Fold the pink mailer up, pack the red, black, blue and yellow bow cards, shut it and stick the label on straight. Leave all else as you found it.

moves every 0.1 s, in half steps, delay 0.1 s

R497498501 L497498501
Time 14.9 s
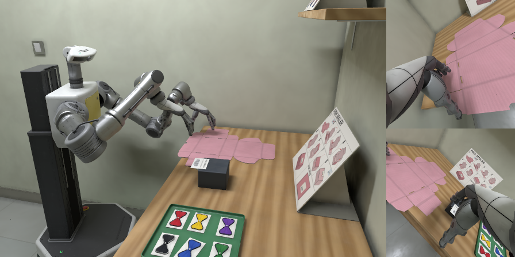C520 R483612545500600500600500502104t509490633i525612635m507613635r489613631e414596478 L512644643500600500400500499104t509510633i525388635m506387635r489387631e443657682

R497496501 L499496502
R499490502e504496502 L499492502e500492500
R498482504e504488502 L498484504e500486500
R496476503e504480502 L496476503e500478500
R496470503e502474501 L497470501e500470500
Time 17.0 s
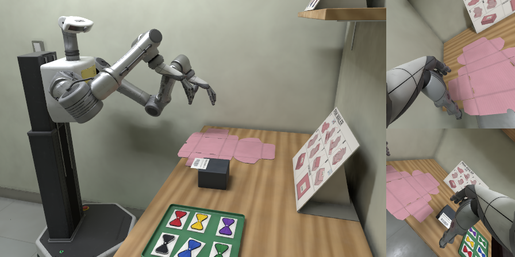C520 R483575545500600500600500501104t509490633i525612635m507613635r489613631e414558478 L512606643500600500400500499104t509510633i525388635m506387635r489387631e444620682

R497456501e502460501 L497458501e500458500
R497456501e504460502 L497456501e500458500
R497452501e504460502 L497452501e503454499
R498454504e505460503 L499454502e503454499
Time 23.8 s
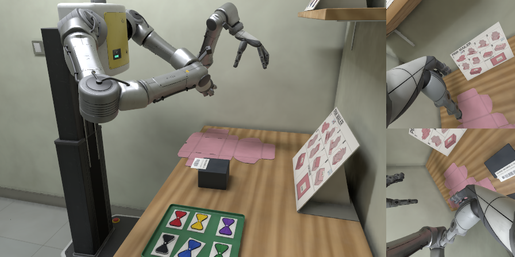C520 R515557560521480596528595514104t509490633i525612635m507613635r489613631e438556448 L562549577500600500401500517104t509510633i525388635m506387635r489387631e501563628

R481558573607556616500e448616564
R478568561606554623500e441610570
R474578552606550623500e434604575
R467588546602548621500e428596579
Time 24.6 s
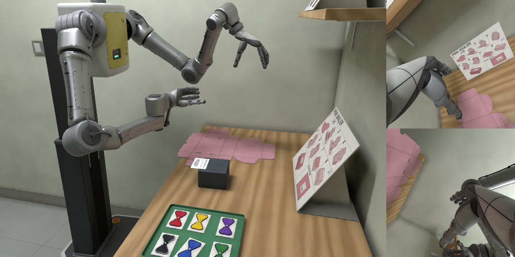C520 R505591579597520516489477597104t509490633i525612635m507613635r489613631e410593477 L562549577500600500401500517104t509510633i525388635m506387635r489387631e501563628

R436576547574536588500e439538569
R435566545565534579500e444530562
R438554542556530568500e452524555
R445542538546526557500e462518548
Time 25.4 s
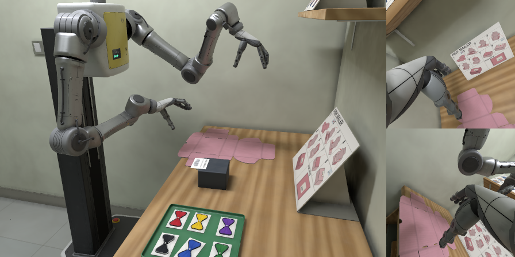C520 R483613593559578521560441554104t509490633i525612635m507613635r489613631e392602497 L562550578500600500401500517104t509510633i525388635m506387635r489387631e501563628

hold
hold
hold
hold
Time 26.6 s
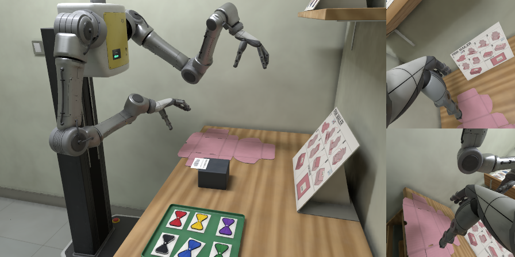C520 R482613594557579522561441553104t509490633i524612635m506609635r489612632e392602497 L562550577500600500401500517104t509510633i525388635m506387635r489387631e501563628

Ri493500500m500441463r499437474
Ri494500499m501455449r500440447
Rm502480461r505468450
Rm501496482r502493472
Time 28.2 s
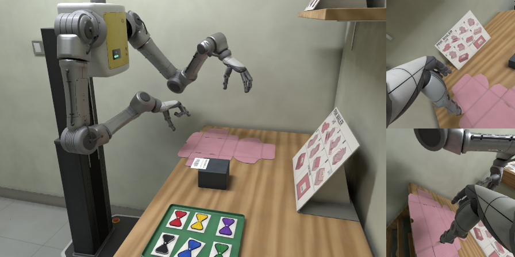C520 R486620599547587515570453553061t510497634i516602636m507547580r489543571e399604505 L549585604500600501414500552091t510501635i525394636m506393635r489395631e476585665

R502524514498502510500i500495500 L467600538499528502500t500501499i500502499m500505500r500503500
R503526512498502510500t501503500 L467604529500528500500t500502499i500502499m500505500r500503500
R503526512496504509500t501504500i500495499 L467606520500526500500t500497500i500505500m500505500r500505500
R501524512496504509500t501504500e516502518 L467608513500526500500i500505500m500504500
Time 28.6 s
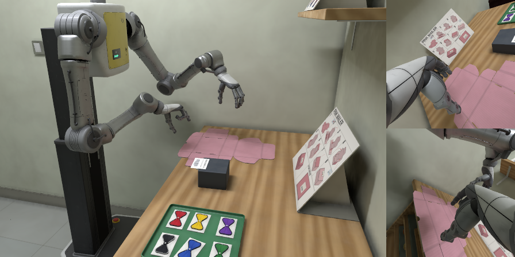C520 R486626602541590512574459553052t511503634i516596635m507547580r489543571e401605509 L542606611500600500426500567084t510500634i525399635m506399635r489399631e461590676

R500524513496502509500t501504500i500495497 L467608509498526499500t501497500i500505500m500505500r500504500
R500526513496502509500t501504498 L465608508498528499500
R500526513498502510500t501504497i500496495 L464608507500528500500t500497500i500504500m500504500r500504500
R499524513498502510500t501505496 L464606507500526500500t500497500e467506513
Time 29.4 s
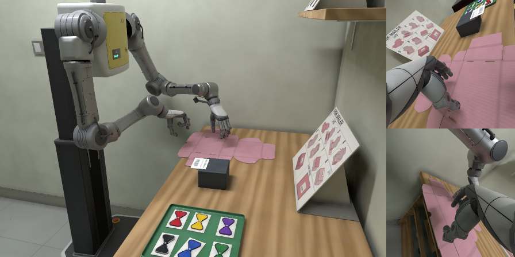C520 R487637608529595506580472552034t514515626i516584625m507547580r489543571e405606518 L532641614500600500449500586070t511493634i525407635m506406635r489406631e447593682

R501524512498504510500t501503497i500496498 Lt500499500i500499500m500499500
R500524513498504510500t501503498 Li500499500m500499500
R499522511497502507500
Rt500503499
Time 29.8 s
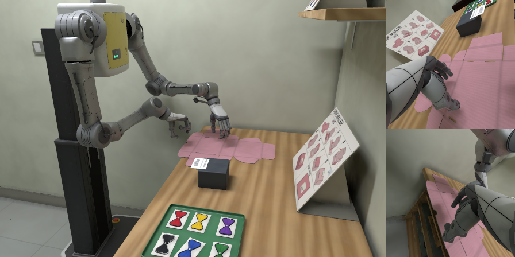C520 R487643610523597504583478551029t514519622i517581624m507547580r489543571e407606522 L532641614500600500449500586070t512492634i525406636m506406635r489406631e448593682

Rt500502501i501496499
Rt500499500i500499500
Rt500499500
Rt500501499i499502500
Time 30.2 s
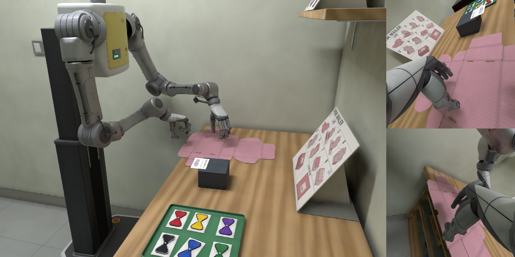C520 R487643610523597503583479551027t515520622i517580623m507547580r489543571e407606523 L532641614500600500449500586070t512492634i525406636m506406635r489406631e448593682

Ri500501500
L496496498
R497500496
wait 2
R498498499
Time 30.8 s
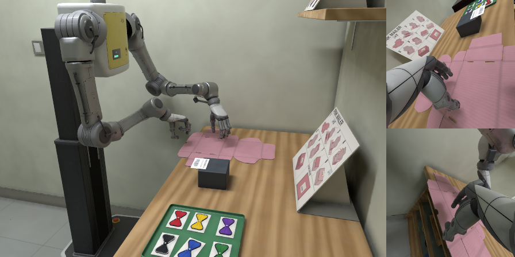C520 R487643610523597503583479551026t515521622i517580623m507547580r489543571e407606522 L532641613500600500449500586070t512492634i525406636m506406635r489406631e447593682

hold
Le490514475
Le474530446
Le469538424
Le473536417
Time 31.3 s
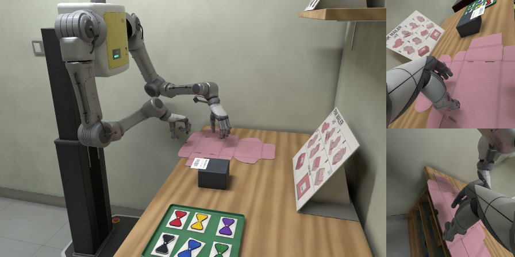C520 R487643610523597503583479551026t515521622i517580623m507547580r489543571e407605522 L532641614500600500449500586070t512492634i525406636m506406635r489406631e443597674

Le474532413
Le478526410
Le487516430
hold
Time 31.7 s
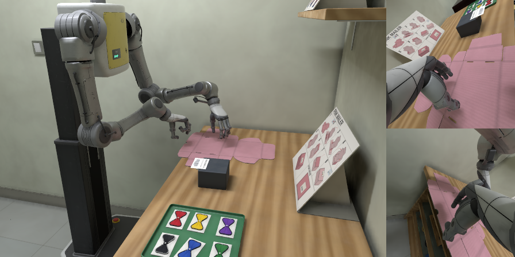C520 R487643610523597503583479551026t515521622i517580623m507547580r489543571e407605522 L532641613500600499449501586070t512492634i525406636m506406635r489406631e438603657

hold
hold
L497518501e502498514
L497536501500502500500e503496528
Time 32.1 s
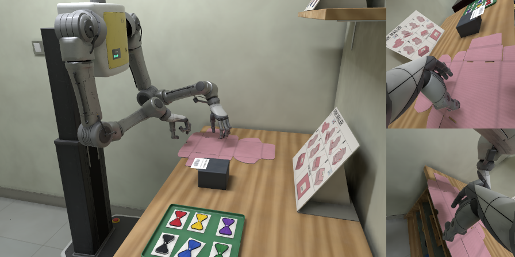C520 R487643610523597503583479551026t515521622i517580623m507547580r489543571e407605522 L532641614500600500449500586070t512492634i525406636m506406635r489406631e438603657

L496548503e501496522
L497546501
L497540501
L496530498
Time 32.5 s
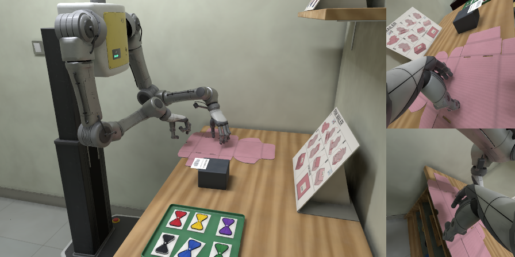C520 R487643610523597503583479551026t515521622i517580623m507547580r489543571e407605522 L532651614499600500450500586070t512492634i525406636m506406635r489406631e438602660

L496526498
L496530500
L496534500t500499500
hold
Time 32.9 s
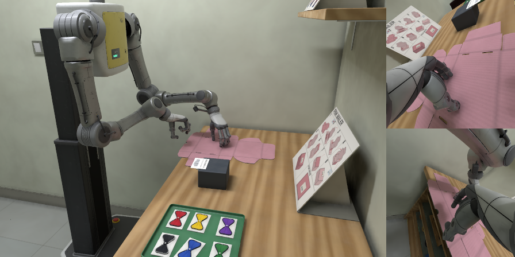C520 R486643610523597503583479551026t515521622i517580623m507547580r489543571e407605522 L532653614501600500450501586070t511494634i525407635m506408635r489406631e439602659

Lt500498500m500497501
Lt500497500i500498500
Lt501496500i500497500
Lm500496502
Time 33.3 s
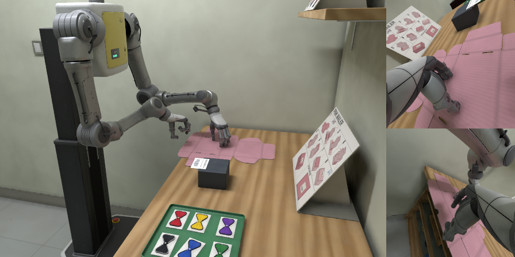C520 R486643610523597503583479551026t515521622i517580623m507547580r489543571e407605522 L532653614501600499450501586070t511494633i525408635m506408634r489406631e439602659

R504504502 Lt501495501
R505530504499500493500 Lm501495502
R507556508496502485500 Li501497501
R506570507492502474500m500500501e480502515 Lt501494501
R506564505492500470500 Li500496501m500494502
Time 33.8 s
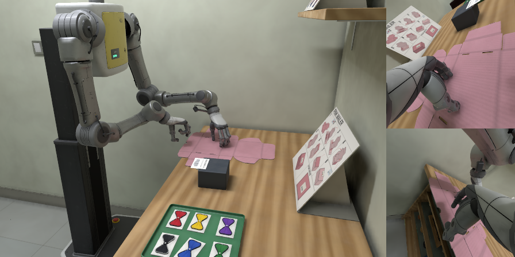C520 R487650611530595501582474551026t515521622i517580623m507547580r489543571e404606525 L532653614501600500449501586070t511494634i525407635m507408635r489406631e438602659

R518540500496498480500 Lm500494502
R532510493500498496500
R536488488504500511500 Lt501495501
R529478489506500520500
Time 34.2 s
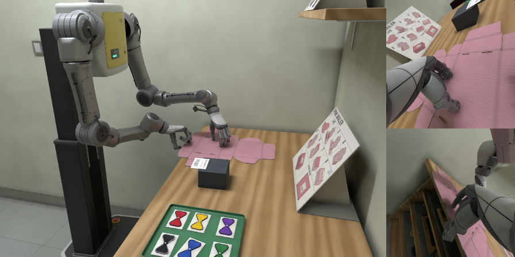C520 R491656611540592499578467552027t515520622i517580623m507547581r489543571e406606525 L532652614501600499450501586070t512493634i525407636m506407635r489406631e438602659

R525472490506500525500 Lt501495501
R523470489506500525500t501504500 L496534500
R526468488505498518500t501507500 Lt500496500m501501500
R534466485t501508500 Lt500490500i500504500m501504500
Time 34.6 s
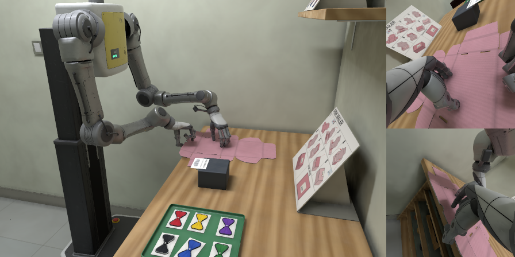C520 R494651609525597503583477550032t514515622i517580623m507547581r489543571e412605523 L532652614501600500449500586071t512490634i524404636m506403635r489406631e439602659

R540466481t502510499 Lt501484499i500509500m501507500
R545468479t502513499 Lt501482498i501511500m501508500
R549474476t503515499 Lt500486499
R553482476t503517499e545490479 Lt500492500i501509500m500503500
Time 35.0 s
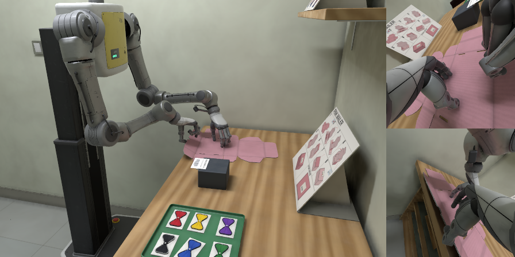C520 R500645606523597504584478550035t513513623i517580623m507547581r489543571e417604521 L532652614501600500449500586064t513486634i524404636m506408635r489406631e439602659

R555496473t503518498 Lt499497500i501507500
R557510472t503518499 Lt499500500i501505500m500499500
R551516475500498500500 Lt499502500i501504500
R541516479t501506500 Lt499502501m500497501
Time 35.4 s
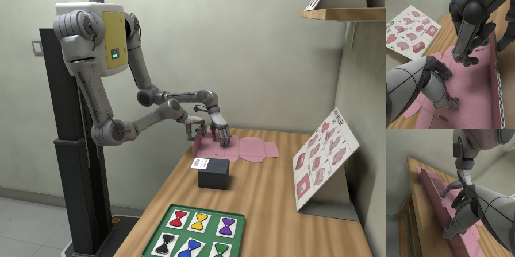C520 R510643601523597503584479551019t516528621i517580623m507547581r489543571e425602518 L532653614501600500450500586062t513486633i524406635m506410634r489406631e439602659

R524512487t500501500 Lt499502501i501502501
R506506492t500497501 Lt499503501
R473498496t499495501 Li501501501
R442498497t499494502 Lt499504500i501501500
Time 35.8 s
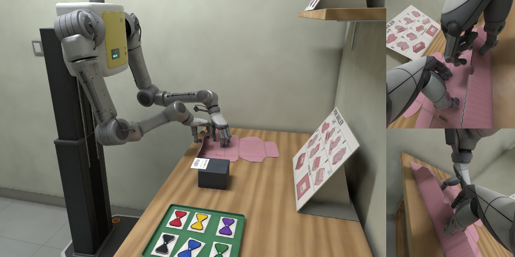C520 R513645599523597503583479551017t516530621i517580623m507547581r489543571e425602517 L532653613501600500449501586062t513486634i524407635m506410635r489406631e439602659

R428506493t499494501e442512482
R429514487t499495501e440510476
R442520468t499496500e445506466 Lm500497501
R456520453e451500455 Lt499504501
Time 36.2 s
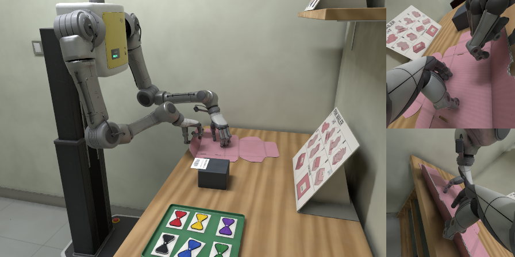C520 R499646597523597503583479551025t515523622i517580623m507547581r489543571e413604512 L532653613501600500449501586062t513487633i524407635m506410635r489406631e439602659

R469516439e462494445
R479510437e471492444
R489506457e484494464
Re493498486
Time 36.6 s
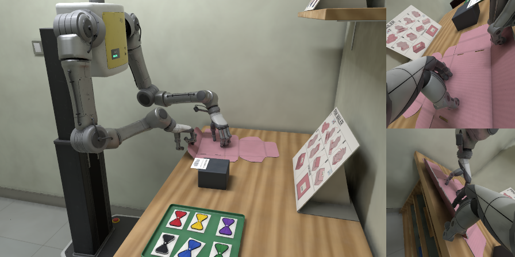C520 R493649585523597503583479551026t515521622i517580623m507547581r489543571e406603502 L532653613501600500449500586062t513487633i524407635m506410635r489406631e439602659

hold
hold
hold
hold
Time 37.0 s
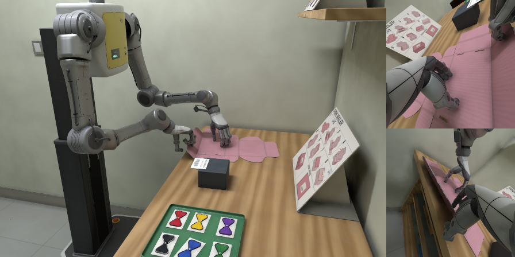C520 R493649584523597503583479551027t515521622i517580623m507547581r489543571e406603502 L532653613501600500449500586062t513487633i524407635m506410635r489406631e439602659

R503502504
R503504504
hold
R502500501
R502500501
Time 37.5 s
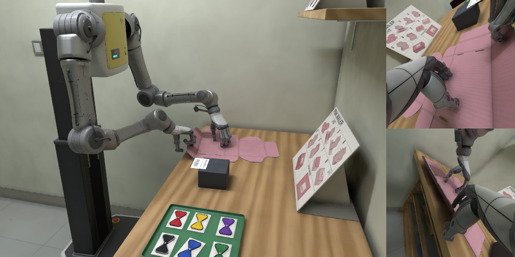C520 R493649584523597503583479551026t515521622i517580623m507547581r489543571e407603502 L532653613501600500449500586062t513487633i524407635m506410635r489406631e439602659

R505500504
R523500531500488500500 L489536504
R546498561500476500500 L489538504
R551490579500480500500
R539482578e566496548
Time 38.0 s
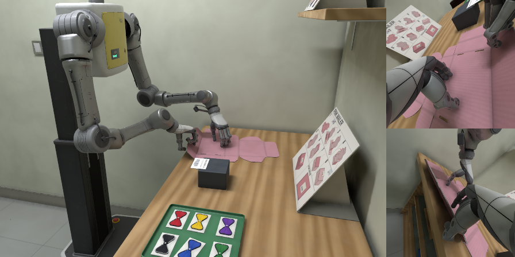C520 R499649592523597505578479559026t515521622i517580623m507547581r489543571e418602506 L532653613501600500449500586062t512487633i524407635m506410635r489406631e439602659

R534474560e551496542
R539472534e545492526
R546476510
R550482492
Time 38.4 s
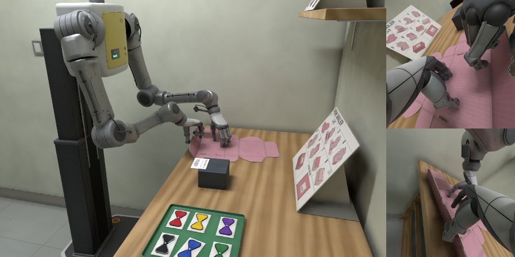C520 R506644603522597506577479560028t515520622i517580623m507547581r489543571e428601513 L532653613501600500449500586062t513487633i524407635m506410635r489406631e439602659

R549492481
R548502474t501503499
R547514471
R544520472
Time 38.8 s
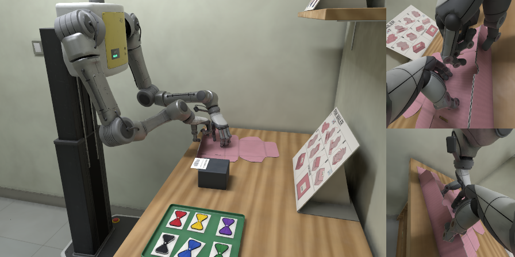C520 R516643599522597506577479560027t515521622i517580623m507547581r489543571e434599511 L532653613501600500449500586062t513487633i524407635m506410635r489406631e439602659

R531516481t500502500
R511508490t500501501
R475500493
R441498490
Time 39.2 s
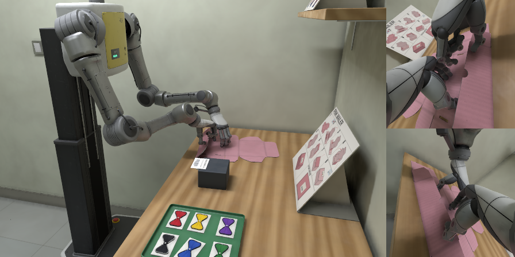C520 R520645597522597506577479560025t515522622i517580623m507547581r489543571e434598510 L532653613501600500449500586062t513487633i524407635m506410635r489406631e439602659

R424506484500498500500
R427516477t500499501e440512468
R443522462e449504458
R458522447t500499500
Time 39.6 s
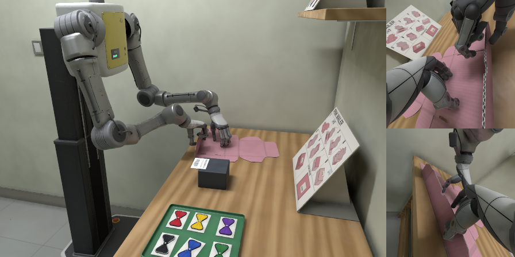C520 R506646593522597506577478561025t515522623i517580623m507547581r489543571e422601503 L533653613501600500449500586062t512487633i524407635m506410635r489406631e439602659

R476516438
R487514434
R494508455
R498504481
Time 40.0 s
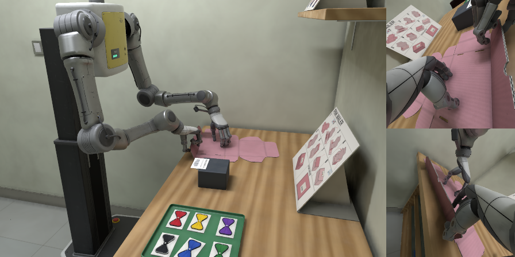C520 R501649580522597506577478561026t515521622i517580623m507547581r489543571e416599493 L533653613501600500449500586062t512487633i524407635m506410635r489406631e439602659

hold
hold
R522502499490502502500
R543502494482502505500
